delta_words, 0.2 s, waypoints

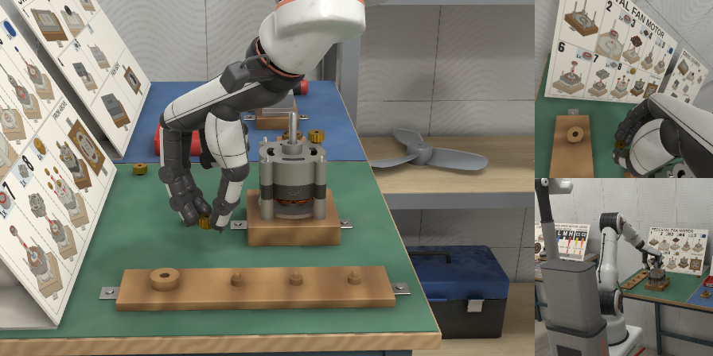R -69 389 815, -1 100 0, -79 0 61, 12, tips 22 49 176, 33 83 178, 9 82 178, -14 57 86, -30 57 78. Camera 450, 0 39 92, 100 0 0

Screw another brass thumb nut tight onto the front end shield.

R right 15 up 39 away 12 ccw 3 close 12t500506498i500497499m500496499r500501496l500501497
